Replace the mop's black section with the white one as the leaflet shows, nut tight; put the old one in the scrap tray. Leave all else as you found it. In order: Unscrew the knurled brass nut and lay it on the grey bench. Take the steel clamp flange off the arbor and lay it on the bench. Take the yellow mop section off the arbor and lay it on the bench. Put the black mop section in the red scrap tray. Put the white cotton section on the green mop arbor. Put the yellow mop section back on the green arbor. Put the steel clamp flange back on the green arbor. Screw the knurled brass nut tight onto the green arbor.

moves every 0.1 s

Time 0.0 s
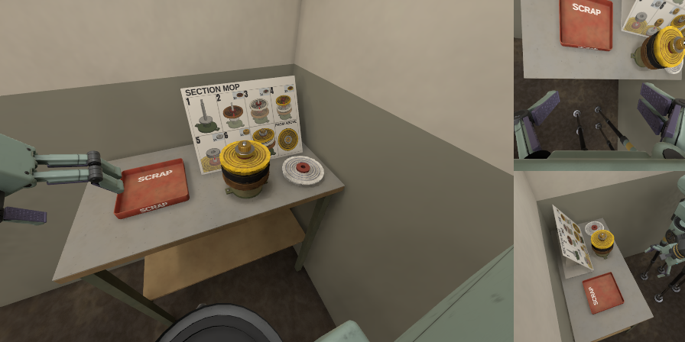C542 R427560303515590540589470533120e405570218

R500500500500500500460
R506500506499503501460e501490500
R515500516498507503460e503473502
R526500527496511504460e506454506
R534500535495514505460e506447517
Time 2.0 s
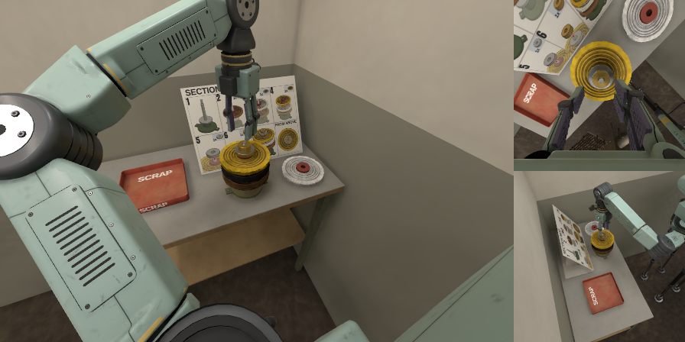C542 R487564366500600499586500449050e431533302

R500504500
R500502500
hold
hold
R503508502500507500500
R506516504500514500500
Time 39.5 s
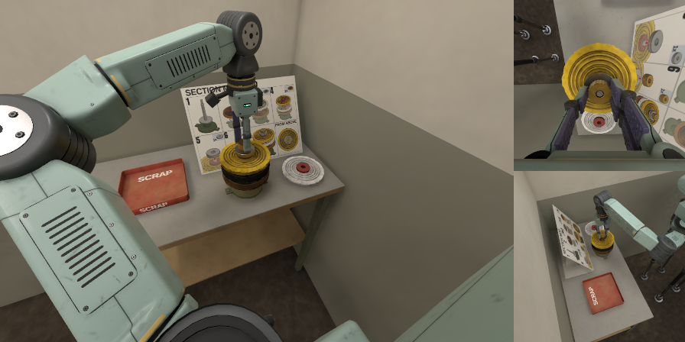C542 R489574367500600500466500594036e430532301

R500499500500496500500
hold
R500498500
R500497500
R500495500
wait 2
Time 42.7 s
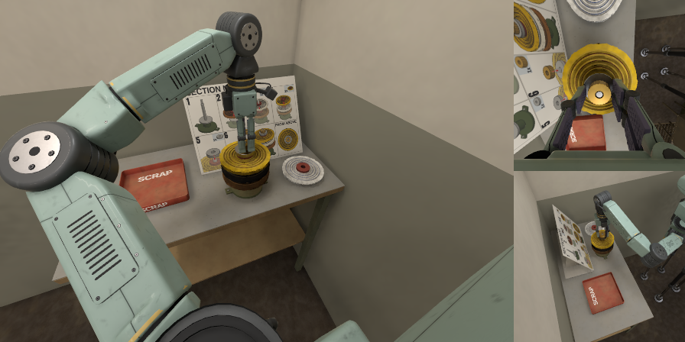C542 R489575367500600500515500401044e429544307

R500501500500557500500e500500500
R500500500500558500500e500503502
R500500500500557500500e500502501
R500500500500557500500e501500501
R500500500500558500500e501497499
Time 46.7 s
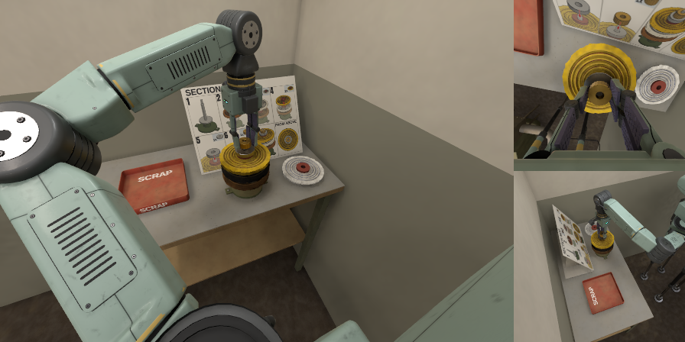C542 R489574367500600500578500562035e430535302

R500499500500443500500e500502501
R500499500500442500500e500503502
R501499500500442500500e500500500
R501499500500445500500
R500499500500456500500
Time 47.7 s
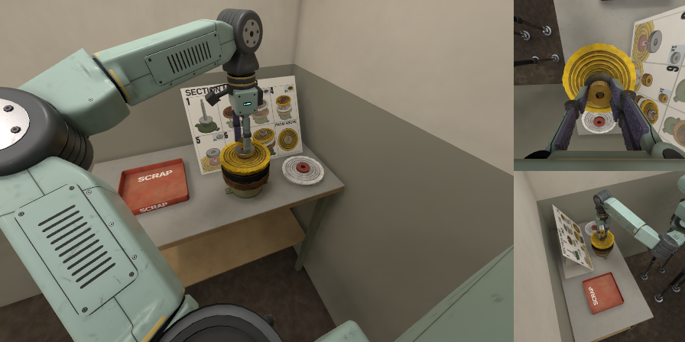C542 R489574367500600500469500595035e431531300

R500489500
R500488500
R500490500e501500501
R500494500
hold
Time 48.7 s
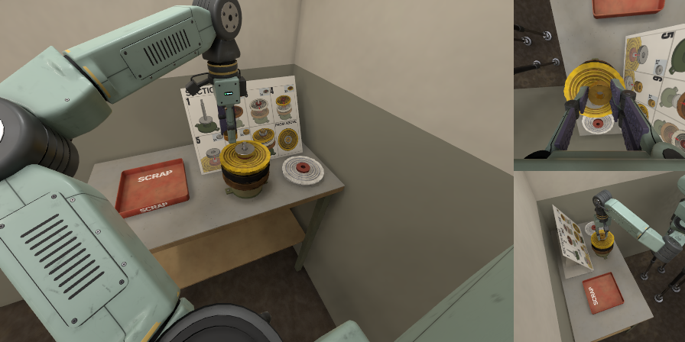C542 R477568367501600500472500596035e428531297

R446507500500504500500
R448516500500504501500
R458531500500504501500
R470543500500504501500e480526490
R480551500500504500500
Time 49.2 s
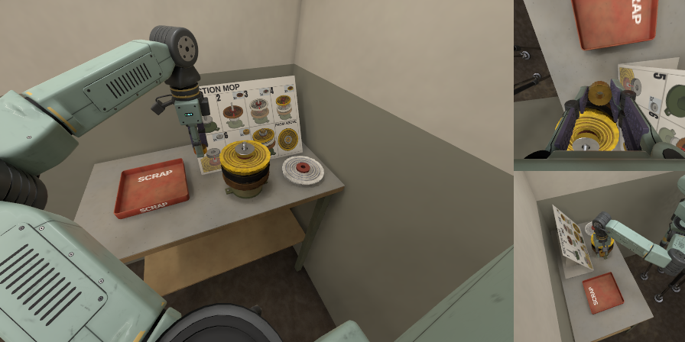C542 R455583367500600500480500598035e417540288

R487554500500504500490
R493554500500503500500
R497554499500503500500
R499550499
R500544500
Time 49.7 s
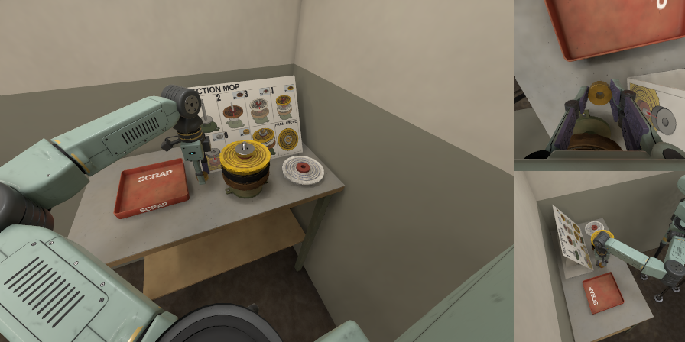C542 R452610367500600499484501599035e411553287

R500532500
R500519500
R500508500
hold
R500500500
hold
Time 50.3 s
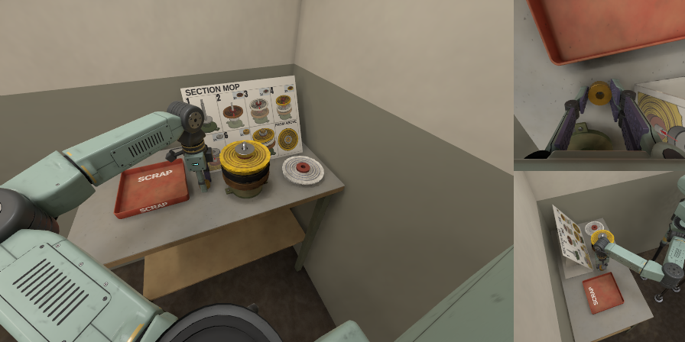C542 R452618367500600500484500599035e410558287

R500500500500500500534
hold
hold
hold
hold
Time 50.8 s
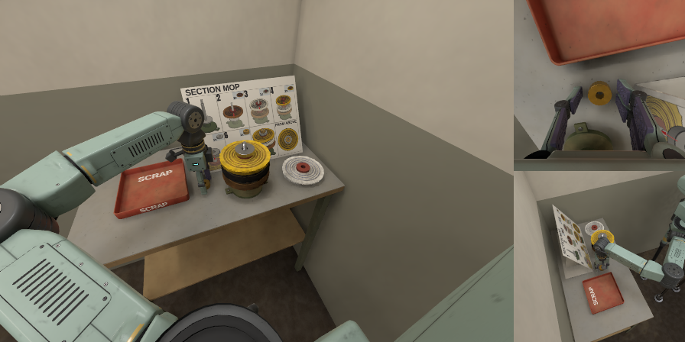C542 R452618367500600500484500599061e410558287

hold
hold
hold
R500498500
R500486500e501496500
R500472500e503489500
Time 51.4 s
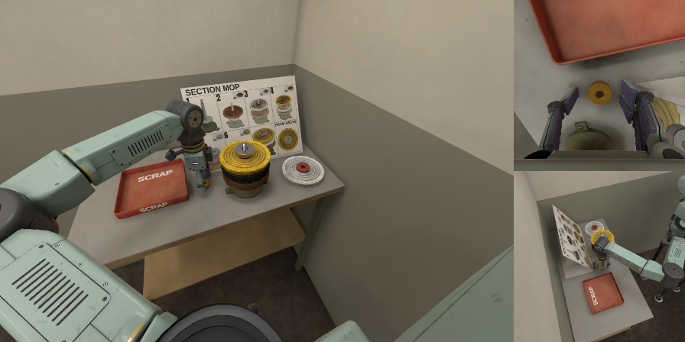C542 R452616367500600500484500599070e410557287

R501457500500502500500e505482500
R502448500500504500500e507478500
R504442500500505500500
R506443500500506500500
R510444500500506500500
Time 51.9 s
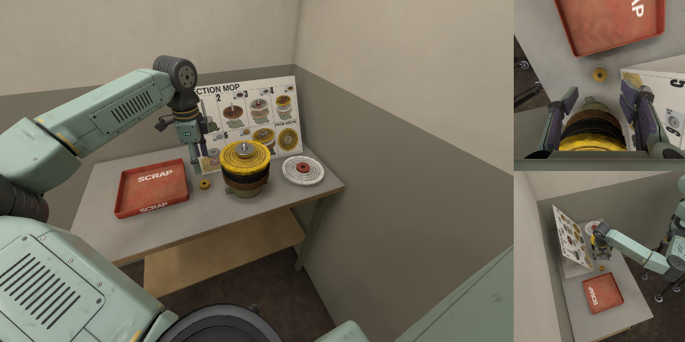C542 R454590367500600501491500600070e414546288

R516445500499506500500
R526451500499506501500
R535460500500506501500
R545475500500506500500
R552490501500506500500e520493522
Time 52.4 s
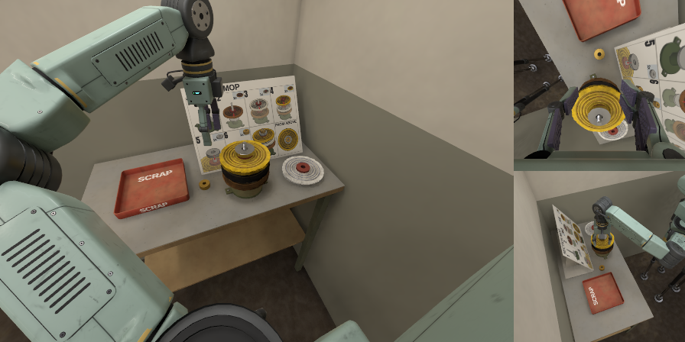C542 R468567367500600500502500600069e424534294

R555505501500506500500
R548514500500505500500
R532523500500504499500
R516529500500503499500
R504526500
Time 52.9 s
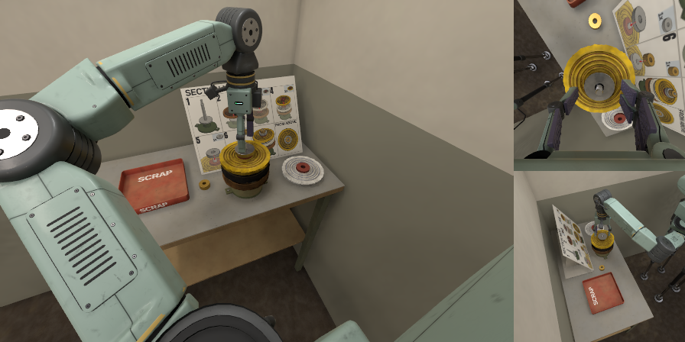C542 R489575367500600500510500599070e430535302

R500519500
R499510500
hold
hold
hold
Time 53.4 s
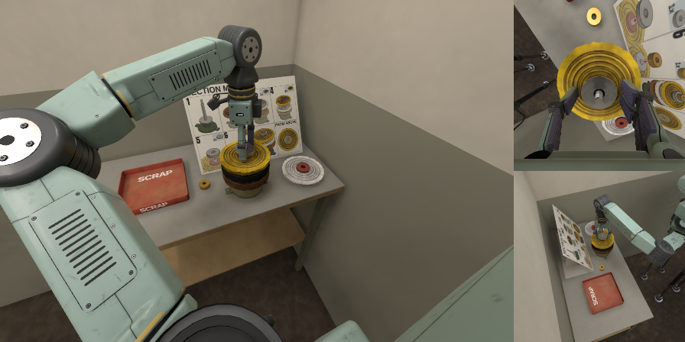C542 R489580367500600500510500599070e428537302

R500500500500500500480
hold
hold
hold
hold
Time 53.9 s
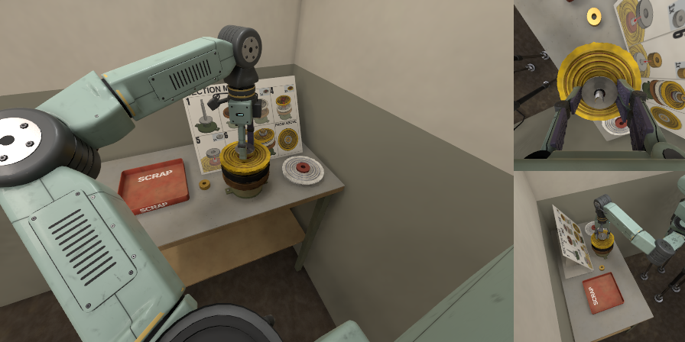C542 R489580367500600500510500599057e428537302

hold
hold
R500500500500500500490
R500493500
R500482500
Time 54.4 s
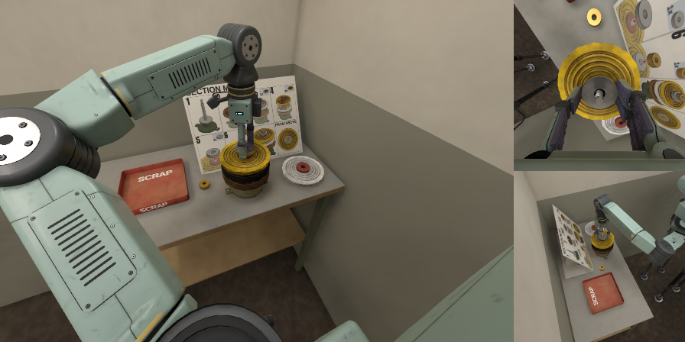C542 R489578367500600500510500599056e429537302

R501474500
R501472500
R500481500
R500491500
R500497500
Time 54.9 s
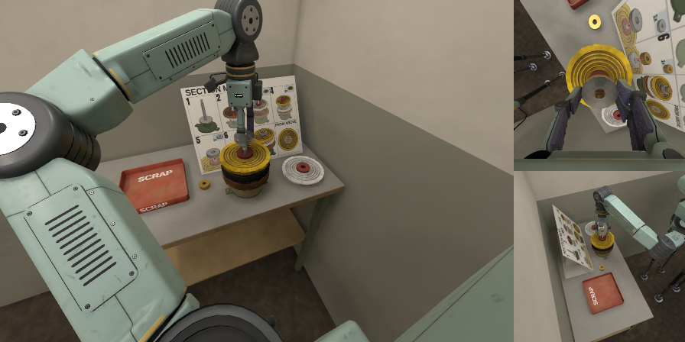C542 R489569367500600500510500599056e431532302

R500499500
hold
R494499496500501500500
R485497489500502500500e488504490
R472496479500504500500
R461497471499505500500
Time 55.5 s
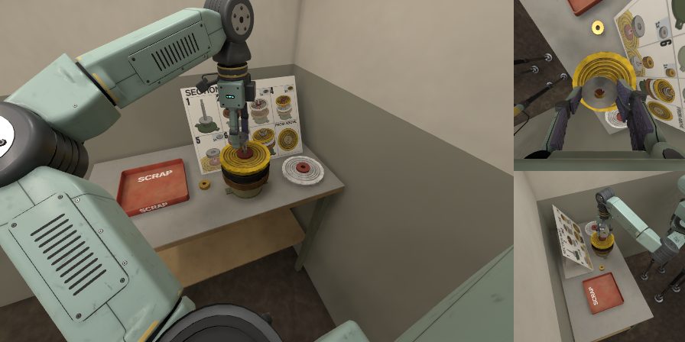C542 R485568364500600501513499599056e426534297

R454502467499506500500
R454508467499507500500
R458520469499507500500e470524463
R466533475499507500500e473530470
R475546482499507501500e477533476
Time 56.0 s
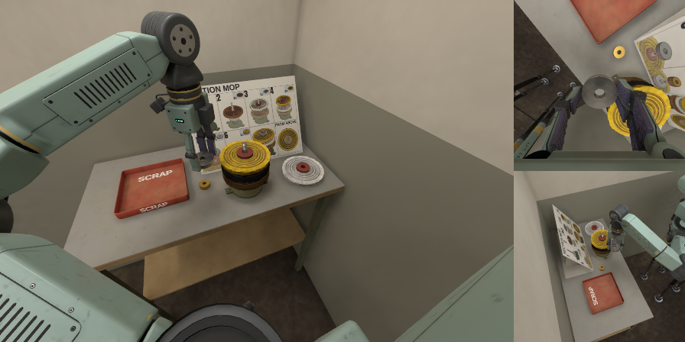C542 R462576347501600501525499597056e411544278

R483553488499507501500e484522478
R490556492500506500500e490514481
R495555496500506500500
R498554498500505500500
R499551500
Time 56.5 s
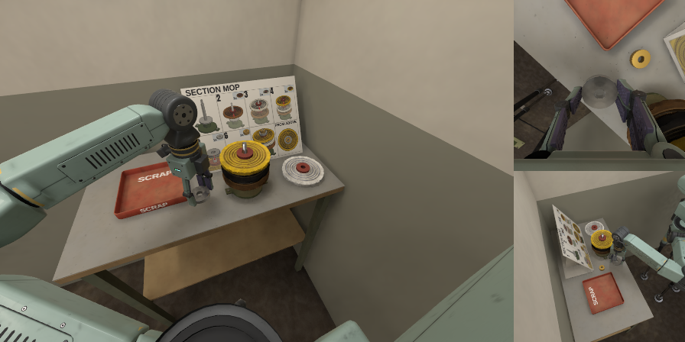C542 R456605343500600499536501593056e404555271

R500540500
R500527499
R500514499
hold
R500500500
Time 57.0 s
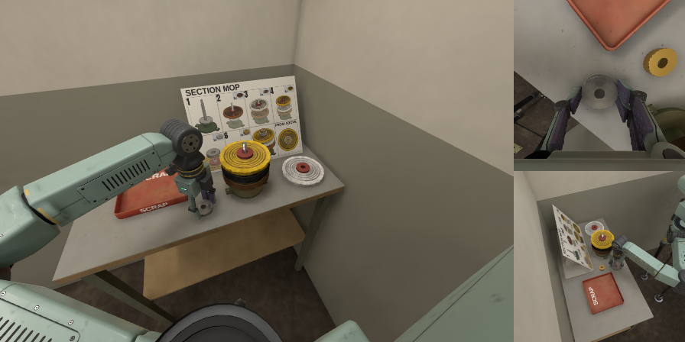C542 R456618343500600500536500593056e403561270

hold
hold
R500501500500500500515
R500501500500500500511
hold
hold
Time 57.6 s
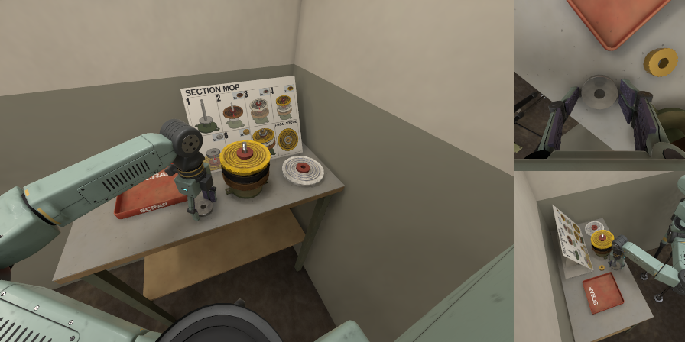C542 R456618343500600500536500593067e403561270

hold
hold
R500493500
R500480500
R500466500
R501454501e505481501
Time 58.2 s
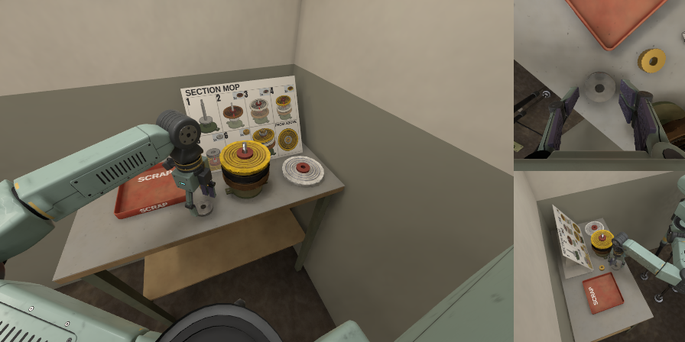C542 R456610343500600500536500593067e404557270

R502448502
R503445503
R506446504
R510448506
R515451511
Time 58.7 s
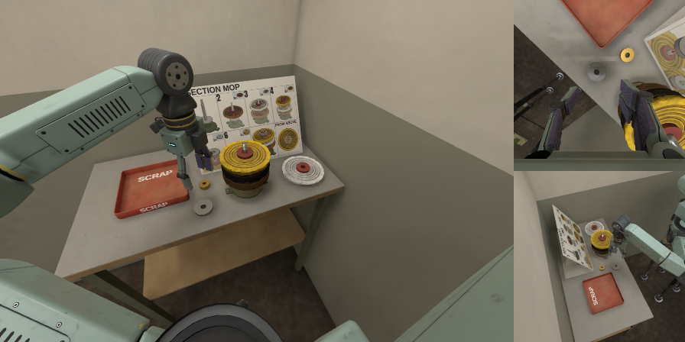C542 R459583345500600500536500593067e409544273

R521453516e520475525
R529462522e524478532
R537476527e527481536
R541490530e528487538
R544499532e529491540
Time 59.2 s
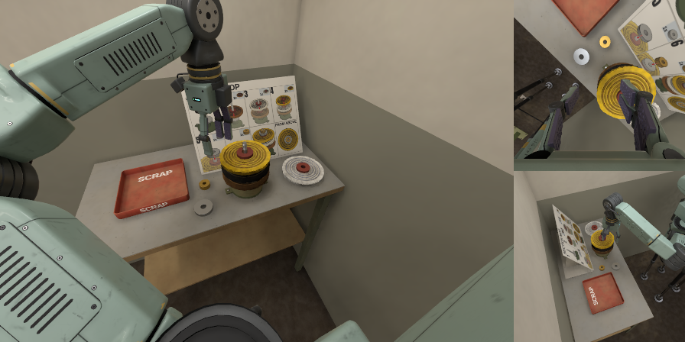C542 R475566357500600499536500593067e422533289

R540508529e526497535
R534517525e520503529
R522525517
R510532508
R502530502
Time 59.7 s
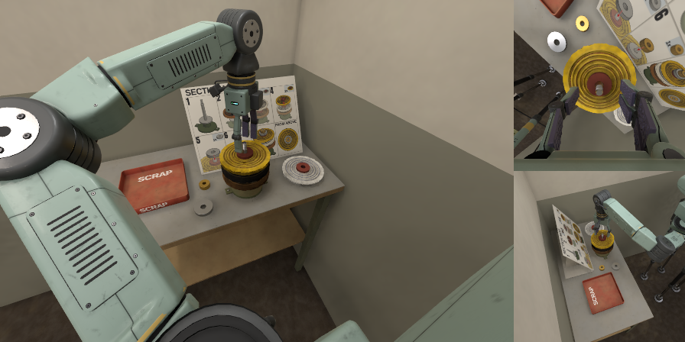C542 R489576367499600499536501593067e430535302

R500523500
R500514500
hold
hold
hold
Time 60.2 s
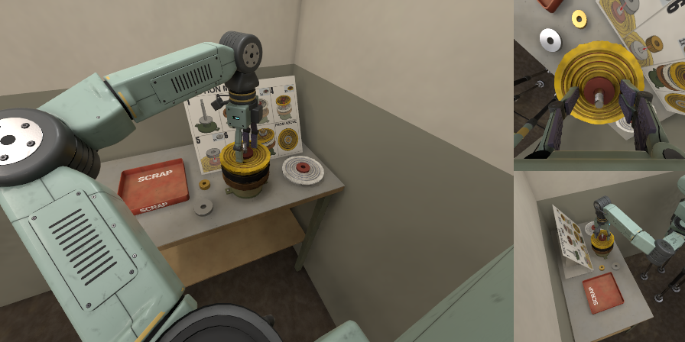C542 R489582367500600500536500593067e428537302

R500500500500500500474
hold
hold
hold
hold
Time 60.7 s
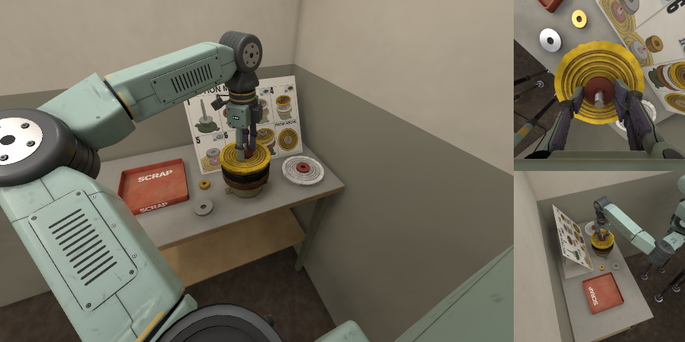C542 R489582367500600500536500593049e428537302

hold
hold
hold
R500500500500500500490
hold
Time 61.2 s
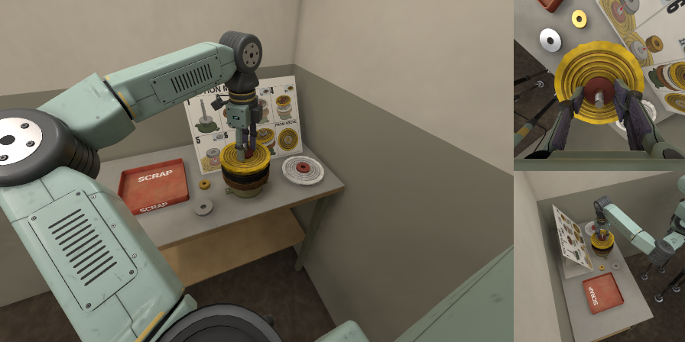C542 R489582367500600500536500593048e428537302

R500494500
R500483500
R500472500
R500464500
R500464500
